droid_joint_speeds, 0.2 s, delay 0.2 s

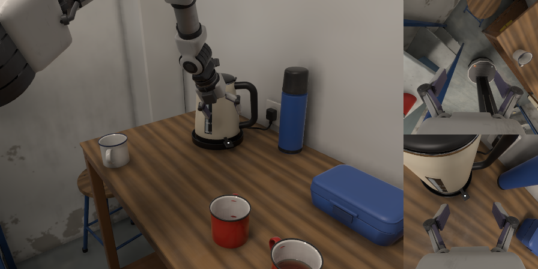R joints 118 19 87 -96 -15 75, 679 -445 146, 43 -26 -86, -9 -96 25, 88. L joints 132 0 63 0 -69 0, 679 247 377, 0 0 -100, 0 -100 0, 96. Torso joints 744. Camera -247 -579 528, 88 19 -43, 20 -98 -4

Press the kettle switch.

[0.02, 0.00, 0.02, 0.00, -0.01, 0.00, 0.00, 0.00, 0.00, 0.00, 0.00, 0.00, 0.00, 0.00, 0.000]
